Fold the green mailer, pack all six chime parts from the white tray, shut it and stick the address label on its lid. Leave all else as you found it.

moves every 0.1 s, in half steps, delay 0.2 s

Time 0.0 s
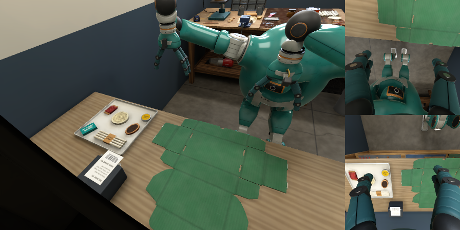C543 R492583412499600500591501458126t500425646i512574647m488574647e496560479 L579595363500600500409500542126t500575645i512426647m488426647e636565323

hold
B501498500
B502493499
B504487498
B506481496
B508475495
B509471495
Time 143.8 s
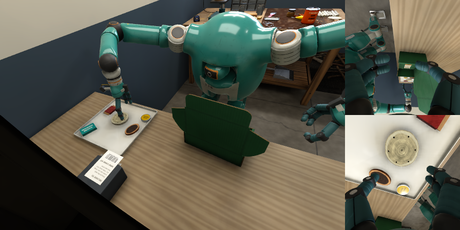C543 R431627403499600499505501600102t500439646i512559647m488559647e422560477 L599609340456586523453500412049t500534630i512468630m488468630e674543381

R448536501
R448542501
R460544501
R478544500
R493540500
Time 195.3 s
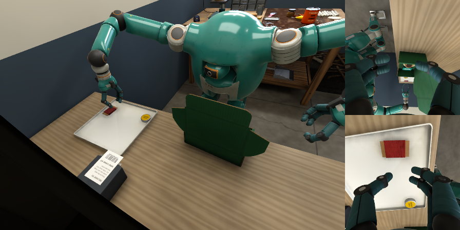C543 R414627418499600500552501585036t500471645i512526646m488521646e426551490 L599609340456586523453500412049t500534630i512468630m488468630e674542381

Rt500505500i500496500m500496500
Rt500505500i500496500m500496500
Rt500505500i500496500m500496500
Rt500505500i500496500m500496500
Rt500505500i500496500m500496500
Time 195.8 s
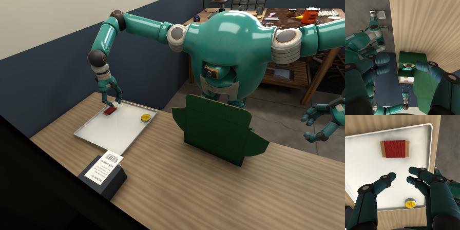C543 R414627418499600500552501585021t500479645i512520646m488515646e426551490 L599609340456586523453500412049t500534630i512468630m488468630e674542381

Rt500505500i500496500m500495500
Rt500505500i500496500m500495500
Rt500505500i500496500m500495500
Rt500505500i500496500m500495500
Rt500505500i500496500m500495500
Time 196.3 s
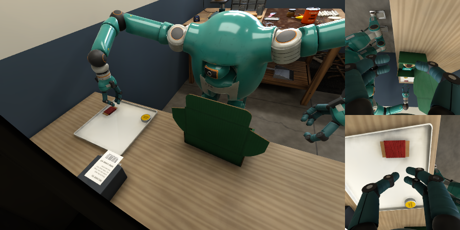C543 R414627418499600500552501585010t500485645i512515646m488509647e426551490 L599609340456586523453500412049t500534630i512468630m488468630e674542381

Rt500505500i500496500
Rt500500501i500499500m500503500
R493504503500474500500t500489500i500509500m500515500
R483508503500440500500t500479500i500518500m500524500
R478510504500420500500t500474499i500524500m500526500
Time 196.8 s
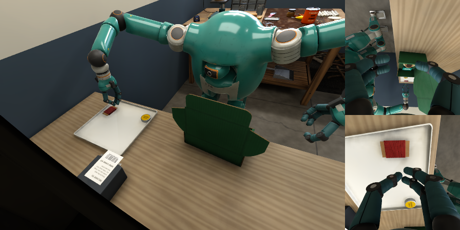C543 R413627418499600500550501587001t500490646i512511646m488506647e426551490 L599609340456586523453500412049t500534630i512468630m488468630e674542381

R478510504500416500500m500520500
R478510504500416500500m500512500
R478510504498416499500i500505500
R478510504498414499500t500499500
R478510504499414502500
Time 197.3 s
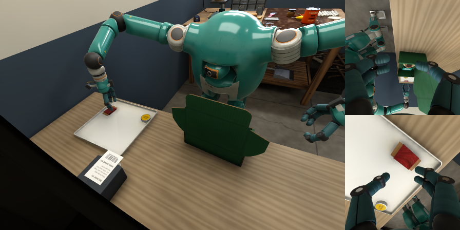C543 R408630419500600500477500597054t500463645i512535646m488534647e425552489 L599609340456586523453500412049t500534630i512468630m488468630e674542381

R479512502499422502500
R482516502500432500500
R489526502500456500500
R496534502500482500500
R500534500
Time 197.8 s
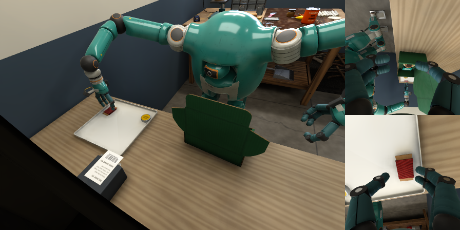C543 R402634420500600500419500558056t500463645i512536646m488536647e425554488 L599609340456586523453500412049t500534630i512468630m488468630e674542381

R502530497
R504520498
hold
hold
Rt500501500i500499500m500499500
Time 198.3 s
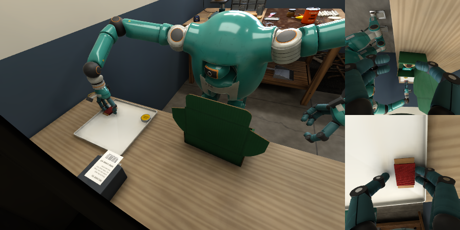C543 R402640420499600500417499555055t500463645i512535646m488536646e424557487 L599609340456586523453499412049t500534630i512468630m488468630e674542381

R502504501t500505500i500496500m500495500
hold
Rt500505500i500496500
Rt500505500i500495500m500495500
Rt500505500
Rt500505500i500496500m500495500
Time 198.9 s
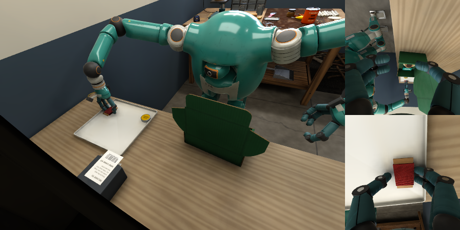C543 R402640420499600500417499555047t500468645i512532646m488533646e424557487 L599609340456586523453500412049t500534630i512468630m488468630e674542381

Rt500504500i500496500
Rt500505500i500496500m500496500
Rt500500501i500501500m500500501
Rt500505499i500497500m500497500
Rt500509497i500493499m500492499
R500496500t500513496i500489498m500489498
R503484499
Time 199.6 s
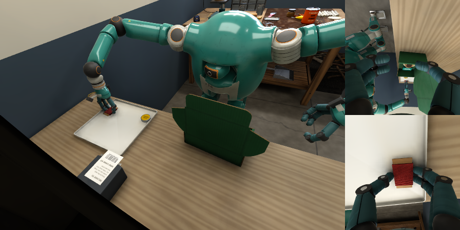C543 R402640420500600500417499555040t500473646i512530646m488531647e424557487 L599609340456586523453500412049t500534630i512468630m488468630e674542381

R503458499t500513497i500489498m500489498
R507438497500504500500t500513496
R530440492500516500500
R557456484500530500500
R589472474500546500500
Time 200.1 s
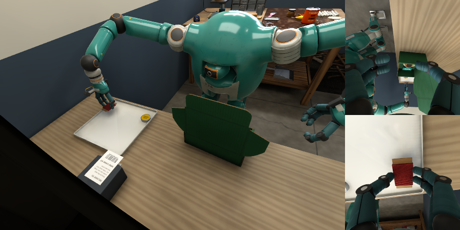C543 R404630419500600500418500558038t500474645i512529646m488529647e425553488 L599609340456586523453500412049t500534630i512468630m488468630e674542381

R612482468501558498500
R622486465501562498500
R620486464503564499500e485522458
R622486465503564499500
R622484465501564498500
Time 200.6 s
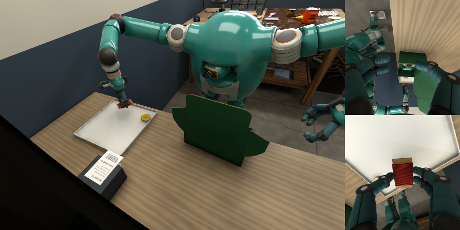C543 R432624411500600500455500589038t500474645i512529646m488529647e424554486 L599609340456587523453500412049t500534630i512468630m488468630e674542381

R622486465501566498500
R620486464500566500500
R618486463500564500500
R618488463501562498500
R618490460503556499500e534520363
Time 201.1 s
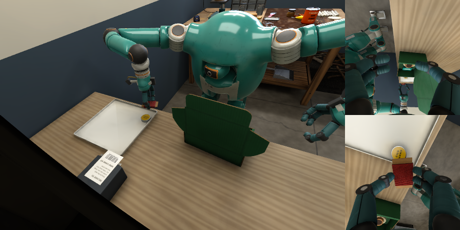C543 R465620401499600499514501599038t500474645i512529646m488529647e421564464 L599609340456587523453500412049t500534630i512468630m488468630e674542381

R616490456502548501500
R611494445500530500500
R608498436
R605500429
R606500428
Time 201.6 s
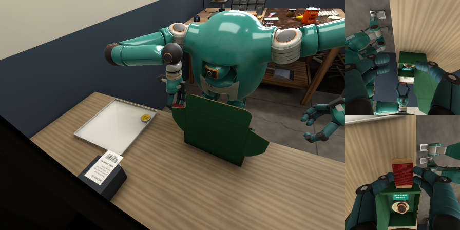C543 R497617387500600500552500585038t500474645i512529646m488529647e431570427 L599609340456587523453500412049t500534630i512468630m488468630e674542381

R606500428
R599500435
R559500461
R518500488
hold
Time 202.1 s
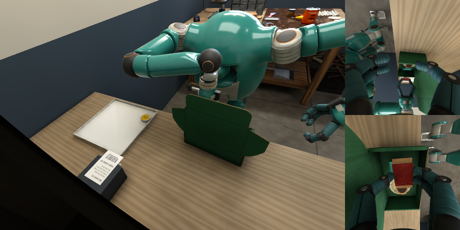C543 R525617369500600501552499585038t500474645i512529646m488529647e457571400 L599609340456587523453500412049t500534630i512468630m488468630e674542381

R497500501498500499500
hold
hold
R495528497
R490556493
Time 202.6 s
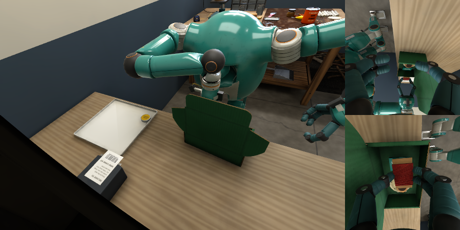C543 R526617368500600500552500585038t500474645i512529646m488529647e459571399 L599609340456586523453500412049t500534630i512468630m488468630e674542381

R490560493
R493550495
R498540499
R500532500
R500518500
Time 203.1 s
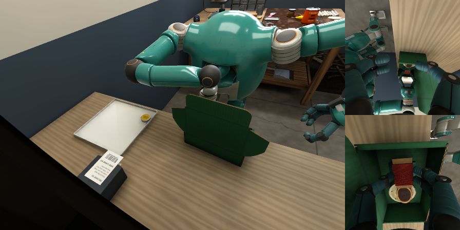C543 R524630367500600500552500585038t500474645i512529646m488529647e457578400 L599609340456586523453500412049t500534630i512468630m488468630e674542381

R500506500
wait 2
Rt500509497i500492498m500492498
Rt500503499i500497499m500497499
Rt500499500i500501500m500501500
Rt500498500i500502500m500502500
Rt500497500i500504500m500504500
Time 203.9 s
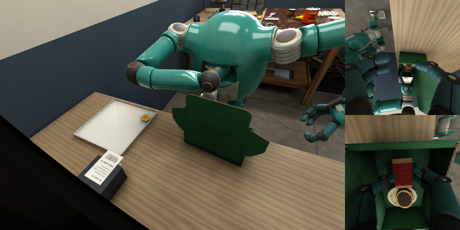C543 R524634367500600500552500585038t500473645i512529646m488529646e457581401 L599609340456586523453500412049t500534630i512468630m488468630e674542381

Rt500496500i500505500m500505500
Rt500493500i500505500m500505500
Ri500502500m500502500
hold
hold
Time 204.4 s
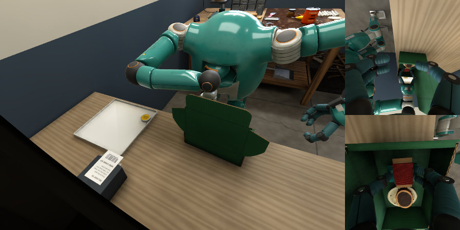C543 R524633367500600500552500585050t500467645i512534646m488535647e457581401 L599609340456586523453500412049t500534630i512468630m488468630e674542381

hold
R500498500
R499492502
R501466506
R500440510
R486440520
R464454534
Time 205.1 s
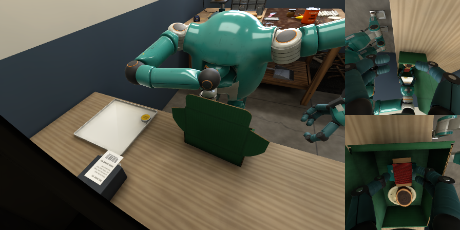C543 R524628368500600500552500585053t500465645i512535646m488535646e457577400 L599609340456586523453500412049t500534630i512468630m488468630e674542381

R435474548
R420492556e424488564
R445500537
R481500514
hold
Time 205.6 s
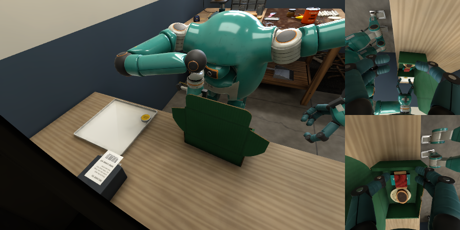C543 R511620378500600499552501585053t500465645i512535646m488535646e445573410 L599609340456586524453500412049t500534630i512468630m488468630e674542381

hold
R459498528t500495500i500504500m500504500
R417496557t500494500i500505500m500505500
R400496567t500495500i500505500
R402500564500496500500
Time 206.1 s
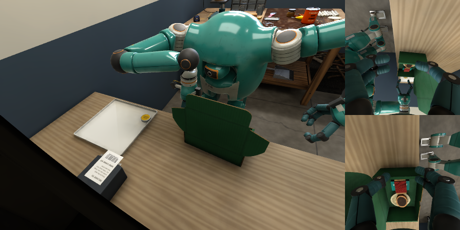C543 R505620382500600500552500585054t500464645i512535646m488535646e439572415 L599609340456586524453500412049t500534630i512468630m488468630e674542381

R401514548501472498500
R397526536501446498500
R393532531500434500500e472482617
R400530528499436502500e483476605
R437520517499460502500e493484559 Le500502500
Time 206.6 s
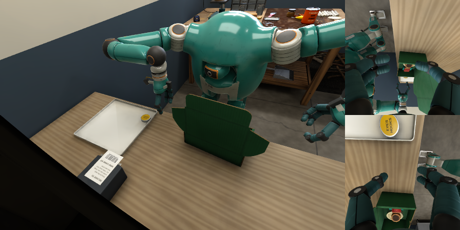C543 R477622397501600500534500594063t500459645i512540646m488540646e423570448 L599609340455586523453499412049t500534630i512468630m488468630e674542381

hold
R498498499500496500500
hold
hold
R478522497502514501500
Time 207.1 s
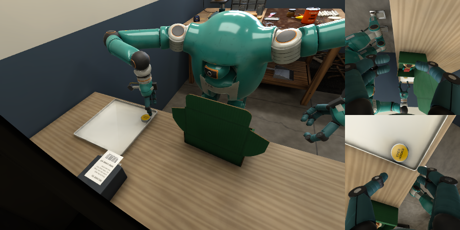C543 R463626401500600500503500600063t500459645i512540646m488540646e421566463 L599609340456586523453500412049t500534630i512468630m488468630e674542381

R457542492502526501500
R457546492500524500500
R467542494500518500500
R482542497499510502500
R496538499
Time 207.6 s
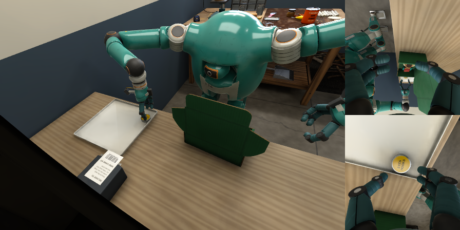C543 R456633400500600501516499599063t500459645i512540646m488540646e420568465 L599609340456586523453500412049t500534630i512468630m488468630e674542381

R500524500
R500508500500500500500
hold
hold
Rt500505500i500495500m500495500
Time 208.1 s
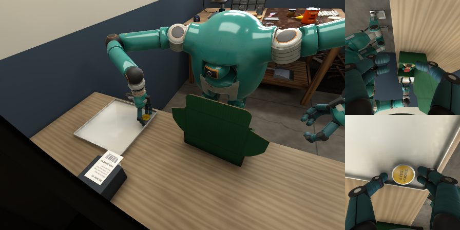C543 R454641400500600500521500598063t500459645i512540646m488540646e420571465 L599609340456586523453500412049t500534630i512468630m488468630e674542381

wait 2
Rt500505500i500495500m500495500
Rt500505500i500495500m500495500
Rt500505500
Rt500505500i500495500m500495500
Rt500505500m500495500
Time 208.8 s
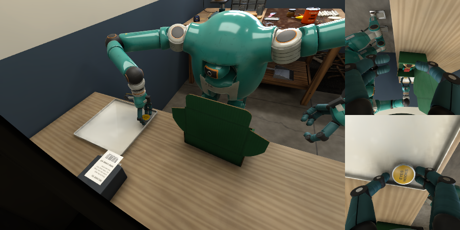C543 R454640400500600500521500598053t500464645i512535646m488535646e420571465 L599609340456586523453500412049t500534630i512468630m488468630e674542381

Rt500505500i500495500
Rt500505500i500495500m500495500
Rt500501500i500501500m500495500
Ri500501500
Rt500505499i500497500m500498500
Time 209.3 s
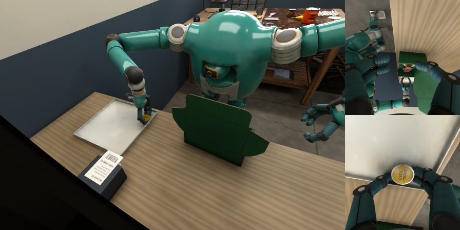C543 R454640399499600500521500598044t500468646i512530646m488529647e420571465 L599609340456586523453500412049t500534630i512468630m488468630e674542381

Rt500511498i500492499m500495499
Rt500515496i500489498m500491498
hold
Rt500514497i500489498m500490498
hold
Rt500513497
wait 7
R500498500
R500490500
R500470500
R502446501
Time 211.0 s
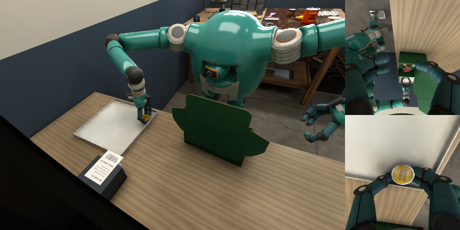C543 R454640400500600500521500598041t500470645i512530646m488528646e420571465 L599609340456586523453500412049t500534630i512468630m488468630e674542381

R516438499
R536442493
R564452488e505494450
R593462485
R610468481502500501500
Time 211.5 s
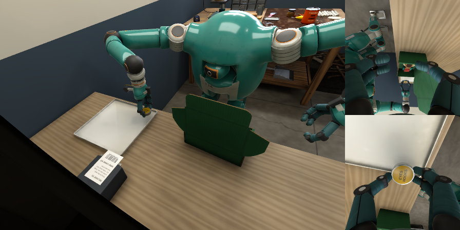C543 R459626399500600500521500598041t500470645i512530647m488528647e421567460 L599609340456587523453500412049t500534630i512468630m488468630e674541381

R614470479
R611474470
R606486456e557508376
R605494444e566504380
R602498437
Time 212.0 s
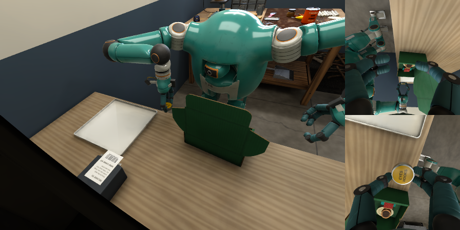C543 R487618393499600500521500598041t500470645i512530647m488528647e427571436 L599609340456587523453500412049t500534630i512468630m488468630e674541380

R602498434
R600500433
R600502433
R600502433
R601500431
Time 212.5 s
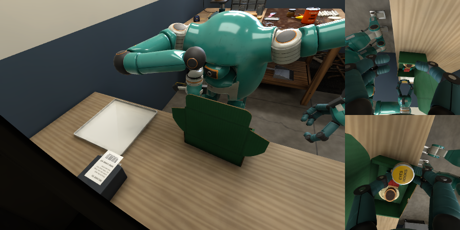C543 R515618376499600501521499598041t500470645i512530647m488528647e449572406 L599609340456587523453500412049t500534630i512468630m488468630e674542381

R601500431
R577500449
R536500476
hold
hold
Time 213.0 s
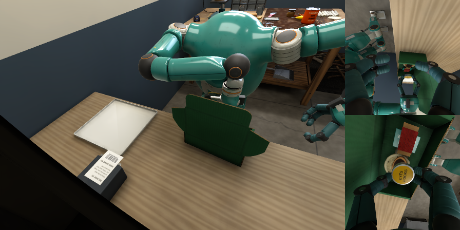C543 R542618358499600501521499598041t500470645i512530647m488528647e476570391 L599609340456587523453500412049t500534630i512468630m488468630e674542381

R498500499
R498514496
R496538492
R494552491
R496546495
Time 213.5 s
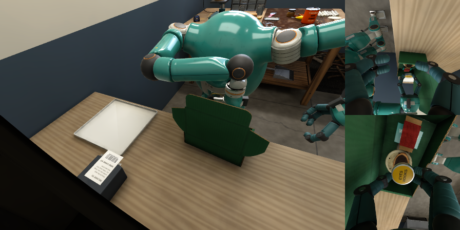C543 R542619357500600501521500598041t500470645i512530647m488528647e476571391 L599609340456586523453500412049t500534630i512468630m488468630e674542381

R498538499
R500532500
R500522500
R500510500
hold
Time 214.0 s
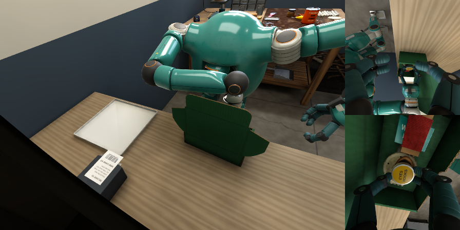C543 R541631356500600501521499598041t500470645i512530647m488528647e476578391 L599609340456586523453500412049t500534630i512468630m488468630e674542381

R500500500
hold
Rt500506499i500494499m500495499
Rt500499500i500499500m500499500
Rt500499500i500502500m500502500
Rt500498500i500503500m500503500
Rt500497500i500504500m500504500
Rt500494500i500506500m500507500
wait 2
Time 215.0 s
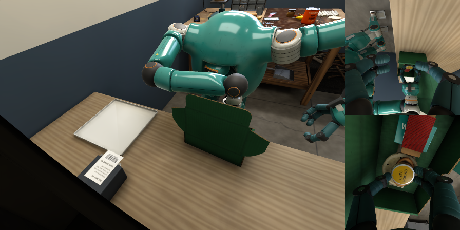C543 R541632356500600500521500598048t500467646i512533647m488531647e476578391 L599609340456586523453500412049t500534630i512468630m488468630e674542381

hold
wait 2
R500498500
R501480503
R500448510
R484440523
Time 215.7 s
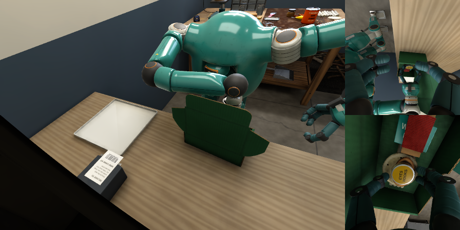C543 R541632356500600501521500598057t500462645i512537647m488537647e476578391 L599609340456586523453500412049t500534630i512468630m488468630e674542381

R455458537
R426478551
R406490562
R408490573502506501500
R423482583502518501500
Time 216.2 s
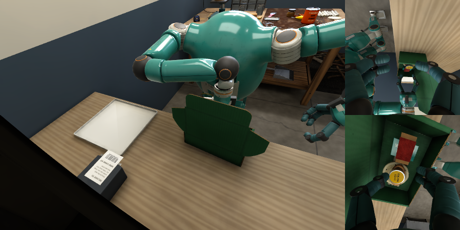C543 R530620366500600500521500598057t500462645i512537647m488537647e460573398 L599609340456586523453500412049t500534630i512468630m488468630e674542381

R436474589502528501500e426466561
R440472590502530501500e433448565
R440470590502530501500e435458572
R440470590503532499500e440470580
R454478570503524499500e456476567
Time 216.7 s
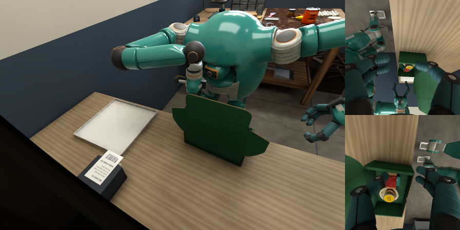C543 R511615387500600499538501593057t500462645i512537647m488537647e442566412 L599609340455586523453499412049t500534630i512468630m488468630e674542381

R478490531502512501500
R497498505
R501500498
hold
Lt500501501i500498502m500499502
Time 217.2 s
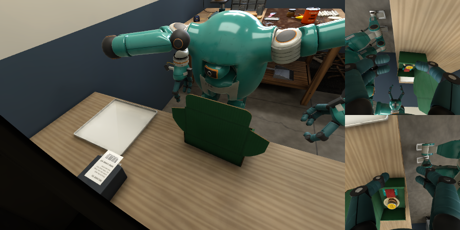C543 R502610401499600500553501585057t500462645i512537647m488537647e433561426 L599609340456586523453500412049t500534630i512468630m488468630e674542381

Lt500509509i500489510m500490510
Lt500523516i500474516m500474516
Lt500531514i500469514m500468514
Lt500532507i500473507m500473507
Li500486502
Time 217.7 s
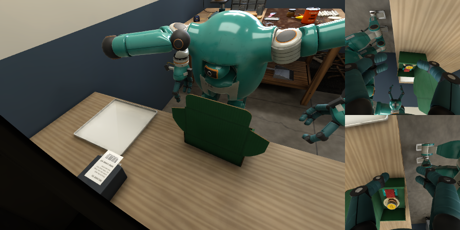C543 R502610401499600500553500585057t500462645i512537647m488537647e433561425 L599609340456586523453500412068t500542639i512457640m488457640e674542381

Lt500511499i500490500m500490500
hold
hold
B499502500
B496506500
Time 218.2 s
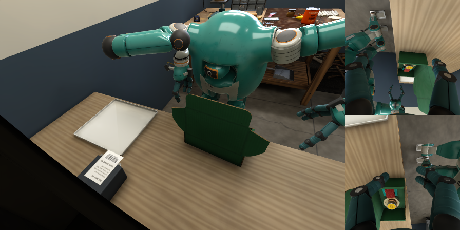C543 R502610401499600500553500585057t500462645i512537647m488537647e433561425 L599609340456586523453500412126t500575646i512426647m488426647e674542381

Lm500501500 B491513500
B487519500
B483525500
B481529501
B479532501
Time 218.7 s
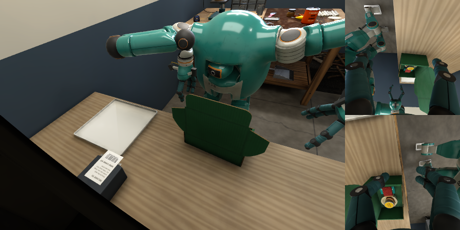C543 R510611402499600500553500585057t500462645i512537647m488537647e442561427 L607609341456587523453500412126t500575645i512426647m488426647e684542382

B477533500
B477533500
B479532500
B481530500
B483526500
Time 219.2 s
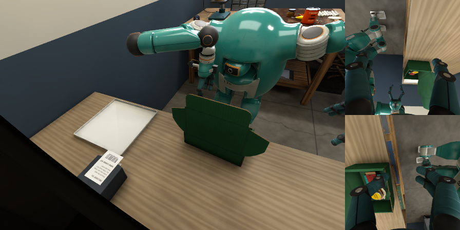C543 R529610404499600500553500585057t500462645i512537647m488537647e460561428 L627609344456586523453500412126t500575645i512426647m488426647e701542384

B486520501
B490514501
B495508500
hold
hold
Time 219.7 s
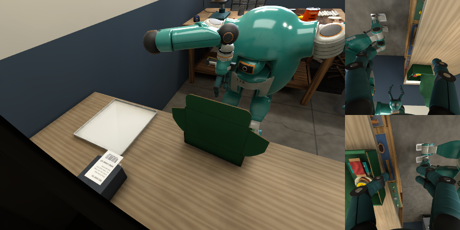C543 R545610406499600500553501585057t500462645i512537647m488537647e475561430 L643609345455586523453499412126t500575645i512426647m488426647e717542386

hold
hold
hold
hold
hold
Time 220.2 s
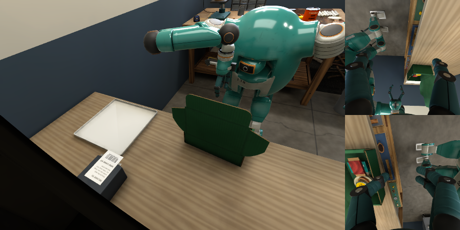C543 R545610405499600500553500585057t500462645i512537647m488537647e476561430 L643609345456587523453500412126t500575645i512426647m488426647e718542386

R471482475501516496500t500502500i500498500m500498500 L460488499502492494500t500496500i500504500m500503500
R441464452498532492500t500505500i500496500m500496500 L422478497502482490500t500488500i500512500m500511500
R429460444498538489500t500502500i500498500m500499500 L405476497502480487500t500488500
R431460442498538489500 L406474496503480485500t500490499i500510499m500510499
R432460443500538490500 L407474497503480485500t500493499i500510499m500510499
